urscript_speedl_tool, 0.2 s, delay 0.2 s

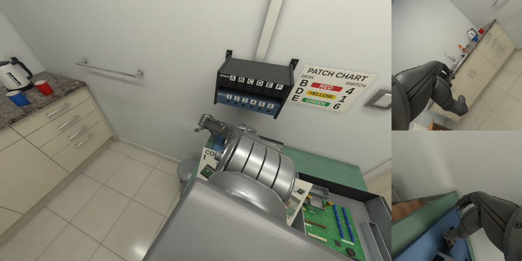R 128 702 659, 42 90 -11, 11 7 99, 58, tips 13 4 105, 20 75 105, 5 74 105, -9 34 56, -18 32 50. L -563 394 -105, -40 91 14, 71 40 -58, 28, tips 13 -11 91, 13 -67 92, 5 -36 62, -8 -34 55, -18 -33 50. Base. Head -60 46. Camera 771, 0 72 70, 100 0 0

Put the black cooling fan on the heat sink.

speedl(in_tool([-0.133, -0.003, 0.040, 0.10, 0.74, 0.52]), a=5) # right
rq_move(70) # right
set_thumb([0.000, 0.000, 0.000]) # right
set_index([0.000, 0.000, 0.000]) # right
set_middle([0.000, 0.000, 0.000]) # right
set_ring([0.000, 0.000, 0.000]) # right
set_little([0.000, 0.000, 0.000]) # right
speedl(in_tool([0.002, 0.001, -0.002, 0.00, 0.00, 0.00]), a=5) # left
rq_move(165) # left
set_thumb([0.000, 0.000, 0.000]) # left
set_index([0.000, 0.000, 0.000]) # left
set_middle([0.000, 0.000, 0.000]) # left
set_ring([0.000, 0.000, 0.000]) # left
set_little([0.000, 0.000, 0.000]) # left
set_base([0.000, 0.000, 0.00])
set_head([0.00, 0.00])
